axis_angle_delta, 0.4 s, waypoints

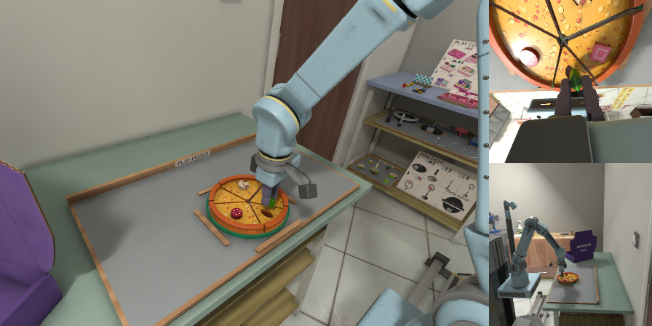R 435 1 869, 0 -1 -100, 16 -99 1, 16. Base. Camera 160 342 1240, 60 -58 -55, -65 -75 8

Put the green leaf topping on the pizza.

position: -0.6 0.7 -1.2; rotation: 0.27 0.18 -0.95 0.4; gripper: 1.2
base: 0.0 0.0 0.0
